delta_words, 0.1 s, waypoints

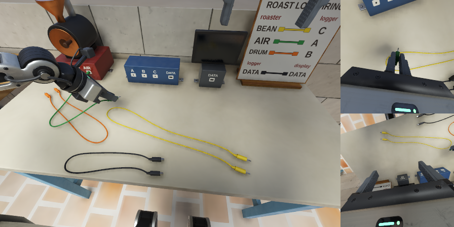R 148 70 257, 0 100 0, -100 0 10, 110. L -205 340 362, 38 83 41, 73 0 -68, 11. Base. Head 5 50. Camera 418, 0 77 64, 100 0 0

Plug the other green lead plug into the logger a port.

R right 0 L right 16 up 2 away 54 tipaway 8 ccw 16 tipright 5 close 11 B500500500 E497498
